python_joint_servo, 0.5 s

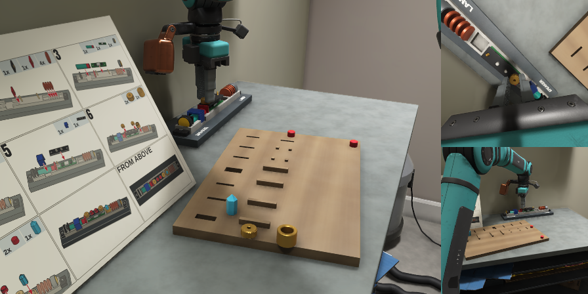R joints 21 26 79 0 75 -97, 847 -310 68, 0 -1 -100, -97 25 0, 20. Camera 218 395 358, 58 -71 -40, -77 -64 1
arm.servo_j([0.374, 0.450, 1.383, -0.006, 1.304, -1.695])
arm.gripper.move(0.020)

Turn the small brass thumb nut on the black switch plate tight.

arm.servo_j([0.374, 0.451, 1.379, -0.004, 1.308, -1.804])
arm.gripper.move(0.035)
